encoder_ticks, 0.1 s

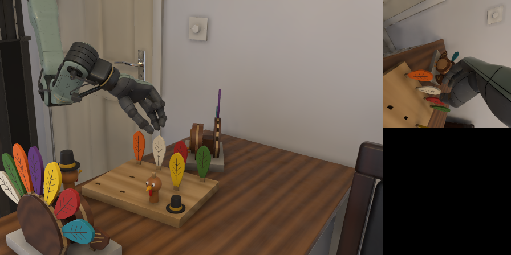R joints 45 23 98 55 -103 -113, 597 -260 154, 63 -11 -77, 21 98 4, 28, tips 19 33 149, 31 80 150, 8 80 150, -13 48 80. Torso joints 635. Camera 925 -1183 477, -22 92 -32, 97 24 4
2558,2315,3165,2678,875,763,28,19,33,149,31,80,150,8,80,150,-13,48,80,635

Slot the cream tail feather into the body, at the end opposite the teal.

2555,2310,3142,2671,894,742,20,19,39,149,31,74,150,8,75,150,-13,48,80,635
